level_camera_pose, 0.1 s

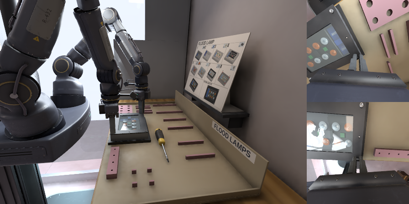R -160 299 565, 0 100 -1, 30 -1 -95, 7. L -58 299 787, 0 100 0, 40 0 92, 7. Base. Camera 365, 1 30 95, 100 -2 0
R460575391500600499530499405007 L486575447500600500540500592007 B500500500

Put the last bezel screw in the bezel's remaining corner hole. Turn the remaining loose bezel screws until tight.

R460575392500600500476500403000 L486575447500600500582500558000
